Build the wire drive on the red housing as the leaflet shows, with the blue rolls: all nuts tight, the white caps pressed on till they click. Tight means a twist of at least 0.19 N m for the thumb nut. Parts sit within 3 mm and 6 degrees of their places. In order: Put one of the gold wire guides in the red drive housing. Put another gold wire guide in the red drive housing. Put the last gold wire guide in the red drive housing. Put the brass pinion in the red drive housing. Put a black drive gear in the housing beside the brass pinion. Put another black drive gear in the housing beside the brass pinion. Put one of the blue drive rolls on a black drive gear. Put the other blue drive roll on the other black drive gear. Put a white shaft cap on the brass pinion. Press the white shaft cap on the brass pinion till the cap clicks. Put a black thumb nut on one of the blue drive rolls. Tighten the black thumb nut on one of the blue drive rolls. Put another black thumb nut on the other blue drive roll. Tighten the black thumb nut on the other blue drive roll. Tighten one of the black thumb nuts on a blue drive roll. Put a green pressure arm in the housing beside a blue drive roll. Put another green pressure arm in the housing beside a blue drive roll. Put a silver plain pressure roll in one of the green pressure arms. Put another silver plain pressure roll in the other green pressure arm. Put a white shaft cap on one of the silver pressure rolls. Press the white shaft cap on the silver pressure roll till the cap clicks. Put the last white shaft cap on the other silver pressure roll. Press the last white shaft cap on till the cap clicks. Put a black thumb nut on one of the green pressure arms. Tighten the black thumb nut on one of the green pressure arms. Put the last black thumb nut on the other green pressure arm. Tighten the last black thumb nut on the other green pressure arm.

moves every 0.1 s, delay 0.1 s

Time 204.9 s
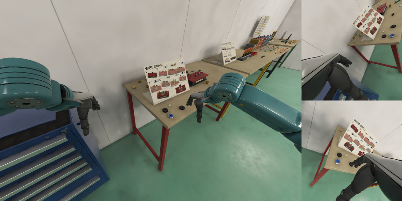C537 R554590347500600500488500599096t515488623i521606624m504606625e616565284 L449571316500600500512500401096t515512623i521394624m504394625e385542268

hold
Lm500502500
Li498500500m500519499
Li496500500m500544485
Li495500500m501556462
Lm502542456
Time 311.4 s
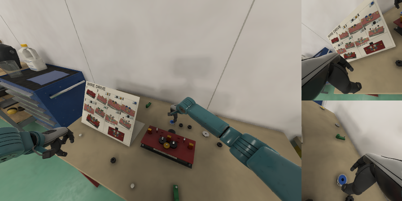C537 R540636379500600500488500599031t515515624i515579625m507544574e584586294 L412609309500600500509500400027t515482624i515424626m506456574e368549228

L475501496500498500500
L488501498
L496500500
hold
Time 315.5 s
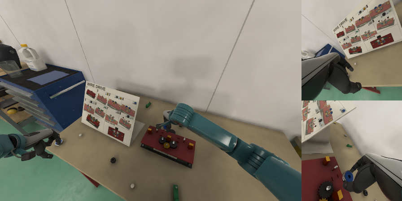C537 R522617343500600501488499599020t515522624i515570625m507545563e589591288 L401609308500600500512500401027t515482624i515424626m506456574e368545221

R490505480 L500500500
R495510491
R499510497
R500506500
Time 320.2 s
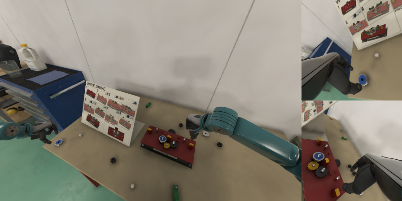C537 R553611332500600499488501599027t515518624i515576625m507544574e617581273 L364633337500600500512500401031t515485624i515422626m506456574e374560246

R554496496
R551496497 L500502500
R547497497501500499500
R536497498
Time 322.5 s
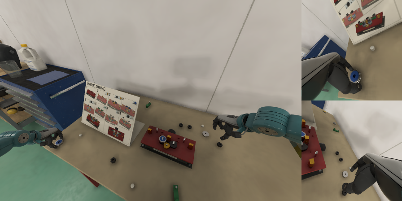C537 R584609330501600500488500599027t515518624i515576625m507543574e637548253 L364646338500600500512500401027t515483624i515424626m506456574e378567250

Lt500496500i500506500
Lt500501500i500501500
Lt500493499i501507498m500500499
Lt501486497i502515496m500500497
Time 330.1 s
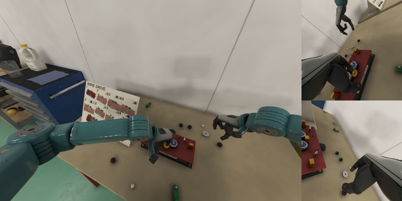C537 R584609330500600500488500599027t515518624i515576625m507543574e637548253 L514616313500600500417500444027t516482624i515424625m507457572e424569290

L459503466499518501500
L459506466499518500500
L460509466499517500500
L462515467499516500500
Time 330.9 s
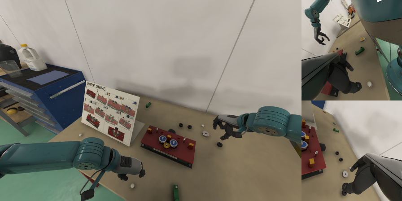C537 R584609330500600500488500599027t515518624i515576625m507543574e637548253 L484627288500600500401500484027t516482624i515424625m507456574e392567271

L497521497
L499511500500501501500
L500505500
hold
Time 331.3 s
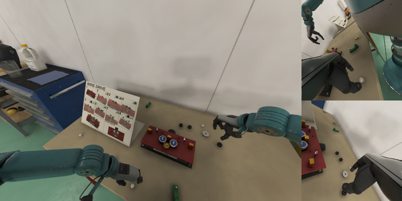C537 R584609330501600500488500599027t515518624i515576625m507543574e637548253 L483635286499600500401499488027t516482624i515424625m507456574e391570269

hold
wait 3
L500504500500500499500t500495500i500505500
L500508501
L499513500
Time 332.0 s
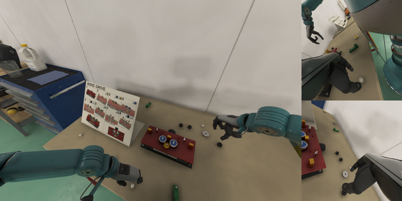C537 R584609330501600500488500599027t515518624i515576625m507543574e636548253 L483636286500600500401500488024t516480624i515427625m507456574e391570269

L500515500t499496500i499505500
L500516500
L500515500t500497500i500504500
L500513500t500501500i500501500
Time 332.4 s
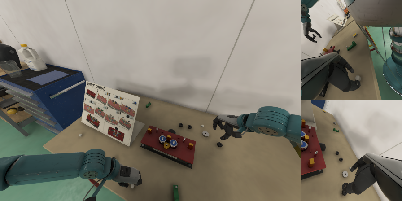C537 R584609330501600500488500599027t515518624i515576625m507543574e636548253 L483642286500600500401500488017t515476624i515432625m507456574e392573268

L500509500t500494499i501507499m500500499
L500505500t500499500i500501500m499500500
Lt500495499i500505499
Lt501489498i502510497m500500497
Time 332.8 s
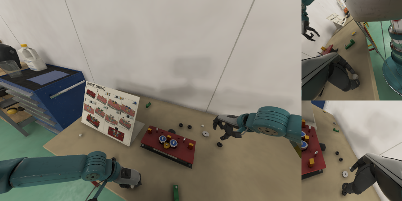C537 R584609330501600500488500599027t515518624i515576625m507543574e637548253 L483646286500600500401500488012t515473624i515436625m506456574e393575267

Lt500500501i500498500m500500501
Lm500500501
Lt499505501i498493502
Lt500498500i499500501
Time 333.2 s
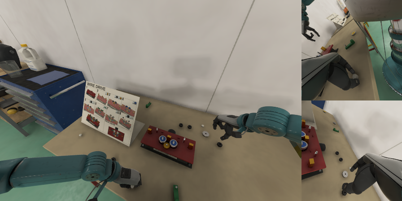C537 R584609330501600500488500599027t515518624i515576625m507543574e637548253 L483646286500600500401500488011t515472625i516435625m506456574e393575267

Lt500494500i500504500
Li501506500
Lt500495500i501506500
Lt500495500i500505500
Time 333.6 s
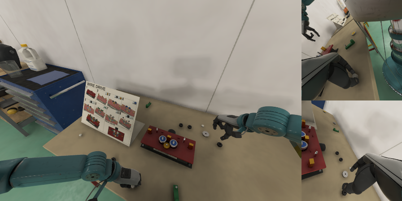C537 R584609330501600500488500599027t515518624i515576625m507543574e637548253 L483646286500600500401500488005t515467625i516438626m506456574e393575267

Lt500497499i500503499
Lt501493498i501506498m500500498
Lt500492497i501508497m500500497
L500498500
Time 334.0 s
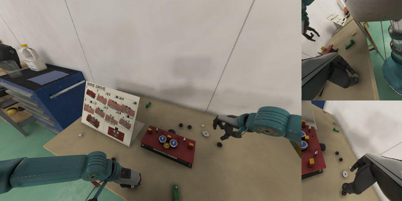C537 R584609330501600500488500599027t515518624i515576625m507543574e637548253 L483646286500600500401500488003t515466625i516439626m506456573e393575267

L500489500500499499500t500491497i501509497m500500497
L502479502500497499500m500500497
L509470509500491500500t501491498i501508498m500500497
L516466516500485500500
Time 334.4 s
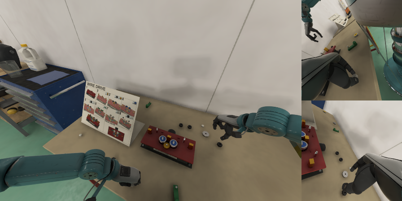C537 R584609330501600500488500599027t515518624i515576625m507543574e637548253 L483640287501600500401501485003t515466624i516440625m506456570e392574267

L522470521500482500500m500500497
L524477523500481500500
L525483523500481500500
L524487523500480500500m500500497e526507517
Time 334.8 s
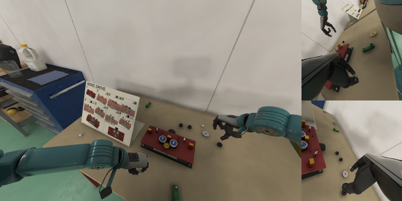C537 R584609330501600500488500599027t515518624i515576625m507543574e637548253 L492628296501600500408500460003t515466625i515440626m506456567e397575272

L524489523500480500500
L524490523501481500500
L524491522501481500500m500499498
L524492523500480500500
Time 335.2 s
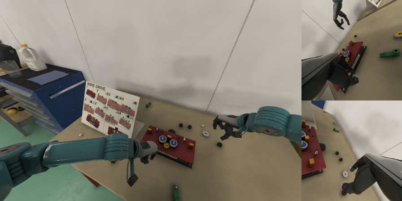C537 R584609330501600500488500599027t515518624i515576625m507543574e637548253 L502624305501600500423500436003t515466625i515440626m506456564e409577279

L525493524500480500500
L527494525500481500500
L529494527501481500500
L530496528501483500500
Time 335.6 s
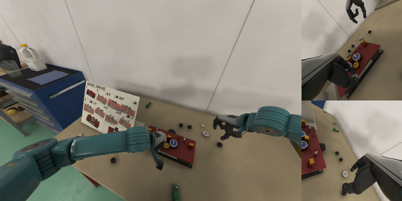C537 R584609330501600500488500599027t515518624i515576625m507543574e637548253 L513621316501600499444499417003t515466625i515440626m506455563e424580284

L526499525501486500500
L520503519501490500500
L511509511e516499501
L504512504500499500500
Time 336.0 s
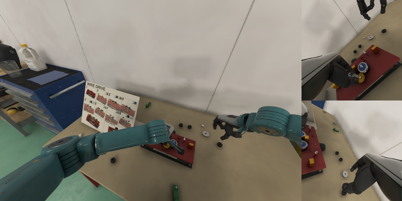C537 R584609330501600500488500599027t515518624i515576625m507543574e636548253 L523621325501600499460500408003t515466625i515440626m506455563e440580287

L500509501
hold
hold
hold
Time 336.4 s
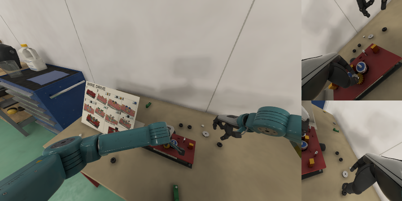C537 R584609330501600500488500599027t515518624i515576625m507543574e636548253 L523624326501600499461500408003t515466625i515440626m506455563e441581287

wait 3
L501501500500500499500
L501503500
L501503500500500499500
L500502500
L500503500
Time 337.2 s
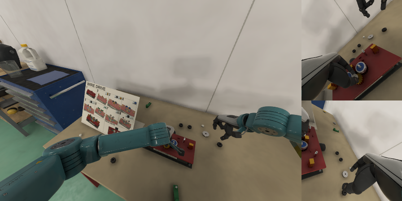C537 R584609330501600500488500599027t515518624i515576625m507543574e637548253 L523625326502600500460500408003t515466625i515440626m506455563e441581287

L500505499
L500506499
L500506500
hold
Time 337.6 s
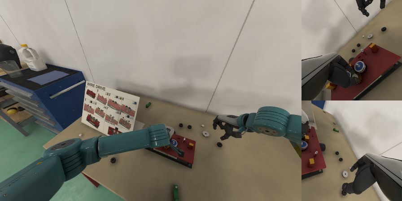C537 R584609330501600500488500599027t515518624i515576625m507543574e637548253 L523627326502600499460500408003t515466625i515440626m506455563e441582286

hold
hold
Lt501496499i501504499
L500500500t500499500i500500501
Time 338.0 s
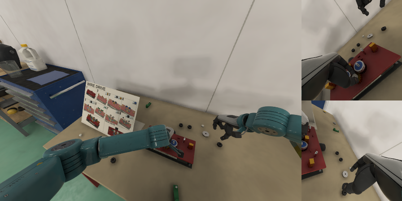C537 R584609330501600500488500599027t515518624i515576625m507543574e637548253 L523627326502600500460500408004t515466625i515440626m506455563e441583286

Lt500501500i500499500
Lt500502500i500499500
Lt500502500i500498499
Lt500503500i499497500
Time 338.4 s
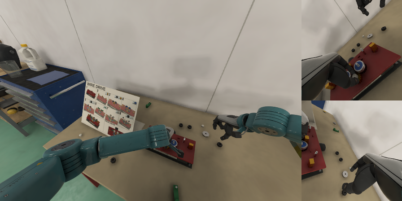C537 R584609330501600500488500599027t515518624i515576625m507543574e637548253 L523627326502600500460500408006t515468625i516438626m506455563e441582286

L500499500t500505500i499495500m500502503
Lt500504500i499497500m500501504
L500496500m500501508
L500493501500500501500i500500499
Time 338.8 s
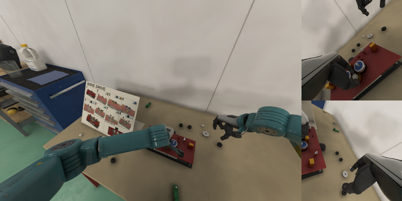C537 R584609330501600500488500599027t515518624i515576625m507543574e637548253 L523627326502600499460500408012t515472625i515434626m506456566e441582286

L500492501501500502500
L501494501m500500502
Lm500500502
L500499500m500500502
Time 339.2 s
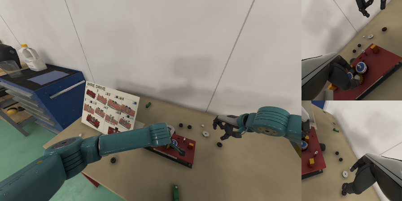C537 R584609330501600500488500599027t515518624i515576625m507543574e636548253 L523624326500600500460500408012t515473625i515434625m506457571e442581287

Lm500500502
Lm500500502
hold
Lt500493499i500504500
hold
Li500504500
Lt501496500i501504500
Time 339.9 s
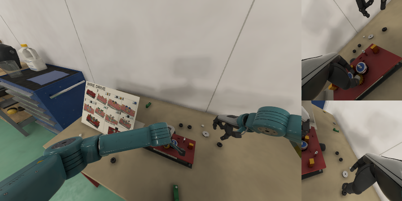C537 R584609330501600500488500599027t515518624i515576625m507543574e637548253 L523624326500600500460500408007t515468624i515436625m506457574e442581287

Li500504500
Lt500497500i500504500
Lt500496500i500504500
Lt500496500i501504500
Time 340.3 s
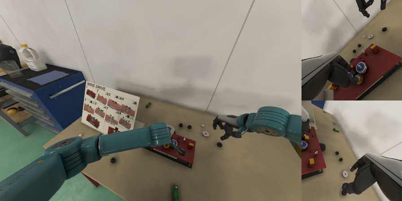C537 R584609330501600500488500599027t515518624i515576625m507543574e637548253 L523624326500600500460500408001t515464624i516441625m506457574e442581287

Lt500496500i501505500
Lt500496500i501505500
Lt500496500i500505500
Lt500498499i500502499
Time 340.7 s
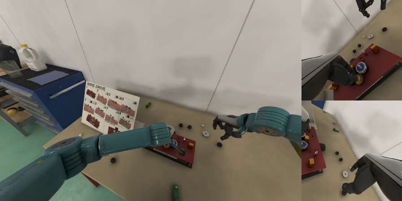C537 R584609330501600500488500599027t515518624i515576625m507543574e637548253 L523624326500600500460500408000t515460624i517446626m506457574e442581287

L500501500t500493498i501507498m500500498
L500503500t501488496i502512495m500500497
L500504500t500494499i500504499m500500497
L500505500t500497499i500499500m500500497
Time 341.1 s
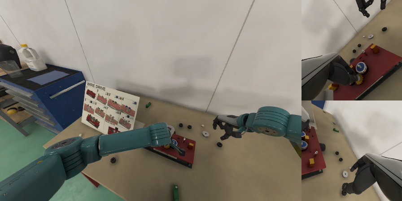C537 R584609330501600500488500599027t515518624i515576625m507543574e637548253 L523625326500600500460500408000t515460625i517450625m506457573e442581287

L500505500m500500499
L499507500t501492498i501505499m500500501
L499508500t501495499i500502500
L499508500t502486496i502510496m500500501
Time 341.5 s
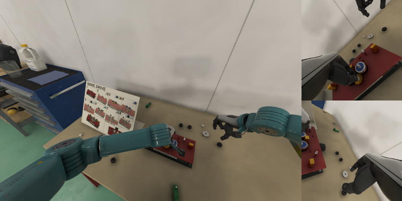C537 R584609330501600500488500599027t515518624i515576625m507543574e637548253 L524626326501600501460501408000t514460625i517450625m506457571e442582287

Lt501488497i501508497m500500498
Lt501496499i499500500
Lt501497499i499499500m500499500
Lm500500502
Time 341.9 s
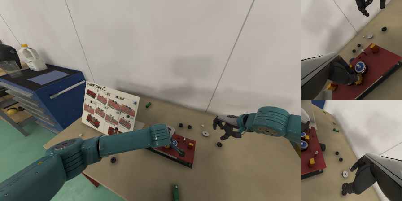C537 R584609330501600500488500599027t515518624i515576625m507543574e637548253 L524626326501600501460501408000t514460625i517450625m506457570e442582287

Lt502491497i501505498
Lt501495499i500501500
L499505500t501499500i499496501m500500501
L499503500t501507500i498486502m500500502
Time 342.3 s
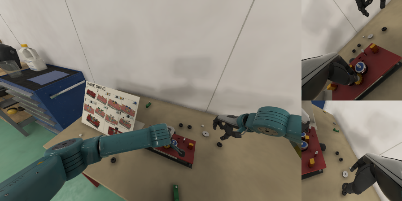C537 R584609330501600500488500599027t515518624i515576625m507543574e637548253 L524626326501600501460501408000t514460625i517450625m506457572e442582287

L499501501t501512499i498486500
L499500501t501513499i498484500
Lt501511499i499485498
L500498499t500504500i500494499
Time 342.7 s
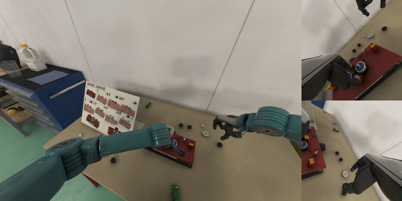C537 R584609330501600500488500599027t515518624i515576625m507543574e637548253 L523626326500600500460500408010t515471624i515436626m506457574e442582286

Li500499500
Lt500499500i500503500
L500502500t500499500
L499505499
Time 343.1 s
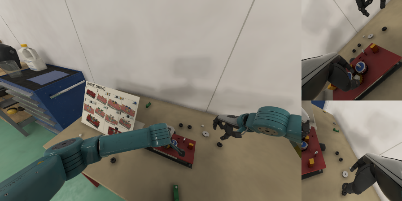C537 R584609330501600500488500599027t515518624i515576625m507543574e637548253 L523625326500600500460500408014t515473624i515433625m507457574e442582286

L499507499
L500506500
L500505500
hold
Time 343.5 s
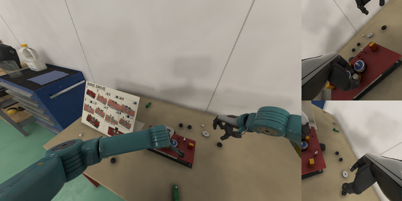C537 R584609330501600500488500599027t515518624i515576625m507543574e637548253 L523628326500600500460500408013t515473624i515434625m507457574e441583286

hold
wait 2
Lt500496500i500505500
hold
Lt500496500i500505500
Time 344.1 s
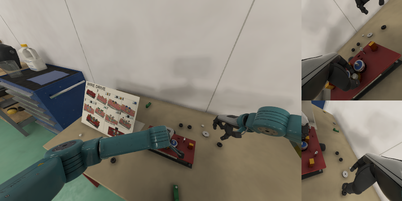C537 R584609330501600500488500599027t515518624i515576625m507543574e637548253 L523628326500600500460500408012t515472624i515434625m507457574e441583286

Lt500496500i501505500
Li501505500
Lt500496500i500501500
Lt500499500i500503499
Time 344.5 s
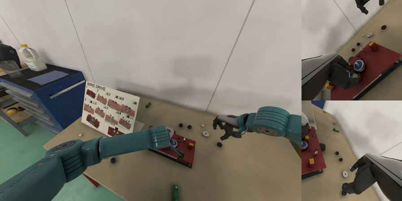C537 R584609330501600500488500599027t515518624i515576625m507543574e637548253 L523628326500600500460500408005t515468624i516440626m507457574e441583286

Lt500495498i501507497m500500498
L500501500t500493498i501509497m500500497
Lm500500497
L500500499t501493498m500500497
L500499499i501508498m500500497
L500498500m500500497
L500497500
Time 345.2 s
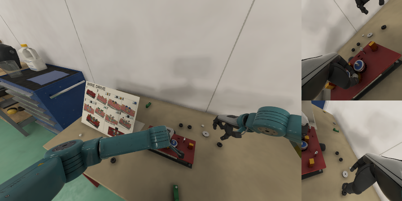C537 R584609330501600500488500599027t515518624i515576625m507543574e637548253 L523628326500600500460500408003t515466624i516440625m507456570e441583285

Lm500500497
hold
hold
Lm500500497
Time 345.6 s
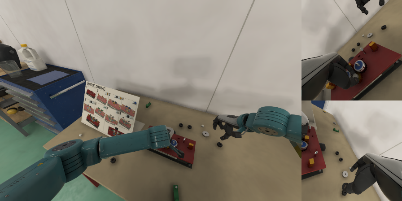C537 R584609330501600500488500599027t515518624i515576625m507543574e637548253 L523628326500600500460500408004t515467624i516440626m507456566e441583286

hold
L501498499
Lm500499498
hold
Rt500496501i501505501m499500504 L500498500
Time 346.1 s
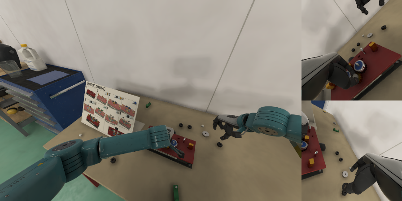C537 R584609330501600500488500599027t515518624i515576625m507543574e637548253 L523628326500600500460500408004t515467624i516440626m507456563e442583285

Rt500488502i503513502m499502521
Rt500478501i504523500m498523542
Rt500475498i506521499m500555545
Rt500482497i506515498m500554529
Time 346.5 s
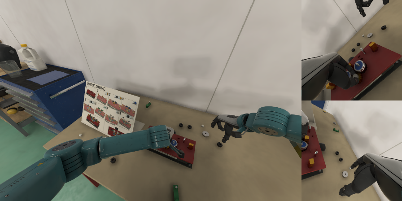C537 R584609330501600500488500599057t515501626i518594627m505553607e637548253 L523627326500600500460500408004t515467624i516440626m507455562e442583286

Ri505508498m502538510
Rm501519500
Rm501509499
R499500501t500502501i500498501m500498499 Lt501495499i501507498
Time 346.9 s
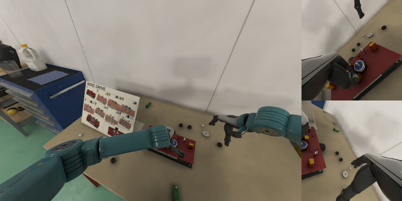C537 R584609330501600500488500599096t515488623i524604625m506603626e637548253 L523627326500600500460500408004t515467624i516440626m507455562e442583286

R497502509t500508501i500492500m500489499 Lt500498500i500502500
R493504519t500511501i500489500m500488500 Lt500501500i500499500
R487507531t500513501i500490500m500488500 Lt500501500i500499500
R483510540i500490499m500488500 L500498500t500502500i500498500
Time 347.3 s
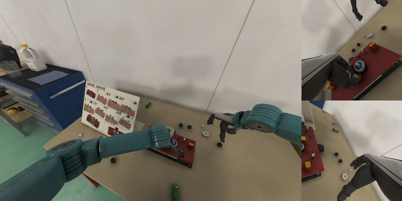C537 R582610335500600500488500599083t515496624i523594626m506594625e635556256 L523627326500600501460501408006t515468624i515439626m507455562e442583286

R480513547i500488500m500488500 L499492500t500502500i500498500e500494504
R479516548t500503498i500489500m500488500 L496484499500499500500i499497500m500500501e497491506
R480521547t500507499i500488500m500488500 L485480498500498501500m500501505
R482527543t500510500i500489500m500493500 L472479496500497500500i500499499m500503506
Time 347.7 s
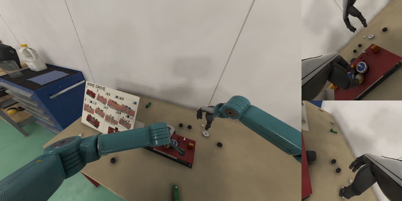C537 R574616354500600499488501599060t515505625i523581625m506579625e622575270 L522622325500600501461501408009t515470624i515436626m507455563e441580287

R486534534t500511500i500495500m500495500 L459482495500496500500m499501507
R490538524501501500500t500511500i500496500m500497500 L451485493499495500500m499500504
R496533512t500499500i500499500m500499500 L447489492499494500500m500500502e454495491
R500524504t501508499i500494499m500494499e495505500 L446492492500494501500m500500502
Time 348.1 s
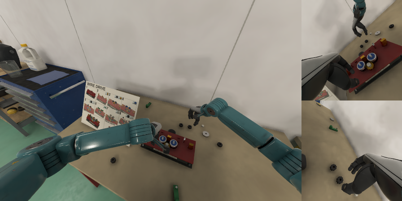C537 R568630367500600499488501599040t515517625i523572625m506572625e609584280 L505615323501600500467501406009t515470624i515436625m506457570e427579286

R501514500t500502500i500499500m500499500 L446494493500493501500m500500502
Rt500505500 L446495493499493500500m500500502
Rt500507499i500498500m500498500 L445496492499492500500m500500502
Rt500502500i500501500m500501500 L445496492499492501500m500500502
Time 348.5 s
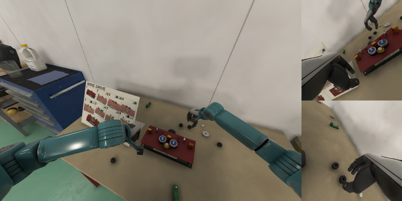C537 R568635367500600499488501599035t515520624i523570625m506570625e607585280 L482613320501600501476501403008t515470624i515436625m506457572e408577279

R501500500 L446497493500492501500m500499502
L446497493500492500500e459485468
L446497493500492500500
L446497493499492500500
